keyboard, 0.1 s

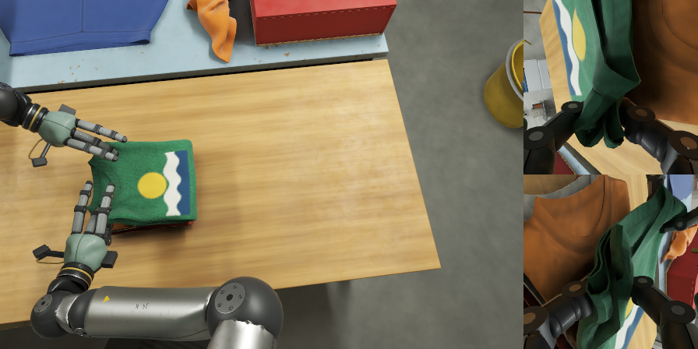R -329 791 153, 5 54 84, 5 -84 54, 3, tips 0 -14 145, 23 78 145, 0 7 148, -23 78 145. L -344 797 300, 80 54 -27, -51 84 17, 4, tips 0 10 145, 23 -77 145, 0 -12 148, -23 -78 145. Base. Camera 913, 1 95 30, 100 -1 0

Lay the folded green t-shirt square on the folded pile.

R> a2 f2 s1 x3 L> a2 f2 s1 x4
